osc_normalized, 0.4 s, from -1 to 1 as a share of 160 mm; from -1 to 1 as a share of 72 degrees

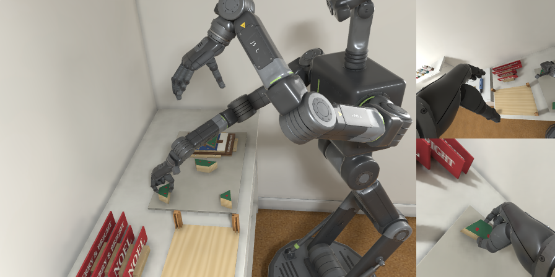R 661 -178 50, 0 0 -100, 97 -24 0, 23, tips 15 21 124, 15 73 125, 7 43 65, -10 41 57, -21 40 53. L 502 110 620, 0 0 -100, -100 0 0, 96, tips 15 12 123, 21 -106 124, 4 -106 125, -13 -107 122, -28 -104 102. Base. Camera 616 958 1040, -12 -82 -56, -98 20 -9

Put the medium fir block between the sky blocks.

[-0.004, -0.011, 0.016, 0.000, 0.000, 0.000, 0.82, 0.000, 0.000, 0.000, 0.000, 0.000, 0.000, 0.000, 0.007, -0.009, -0.005, 0.009, -0.007, -0.002, 0.005, -0.011, 0.000, 0.000, 0.000, 0.000, 0.000, 0.000, -1.00, 0.000, 0.000, 0.000, 0.000, 0.000, 0.000, 0.000, 0.000, 0.000, 0.000, 0.000, 0.000, 0.000, 0.000, 0.000, 0.000, 0.000, 0.000]
